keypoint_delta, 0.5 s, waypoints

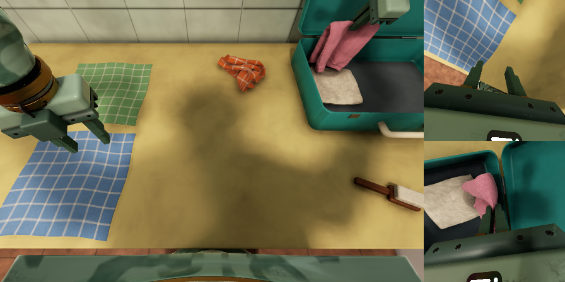R 394 287 538, 0 89 45, 0 -45 89, 6. L -224 294 169, 0 100 0, 94 0 33, 46. Base. Head 0 60. Camera 1238, 0 87 50, 100 0 0

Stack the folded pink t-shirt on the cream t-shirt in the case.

R500569417500515442500524455 L500500500
